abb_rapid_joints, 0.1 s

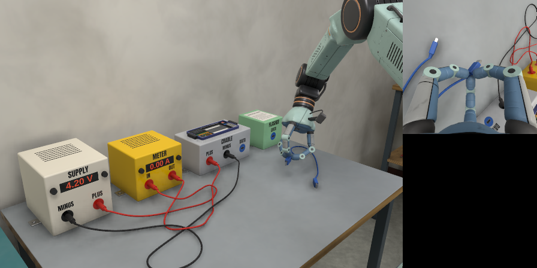R joints 33 51 73 26 81 -84, 450 -198 68, -18 56 -80, 80 56 21, 7, tips 0 -11 133, 13 8 129, -7 6 133. Torso joints 276. Base. Camera -104 636 514, 69 -62 -36, -67 -74 0
MoveAbsJ [33.1,51.3,73.4,26.0,80.5,-84.3], vmax, fine, tool0;
g_MoveTo 7.5;
Set_thumb [0.0,-10.7,132.6];
Set_index [13.0,7.5,129.4];
Set_middle [-7.3,6.0,132.7];
Set_torso [276.5];
Set_base [0.0,0.0,0.0];

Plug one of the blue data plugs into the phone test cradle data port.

MoveAbsJ [35.1,52.7,72.7,32.4,81.6,-74.2], vmax, fine, tool0;
g_MoveTo 0.1;
Set_thumb [0.0,-3.3,128.1];
Set_index [9.8,5.3,127.7];
Set_middle [1.2,-0.5,125.9];
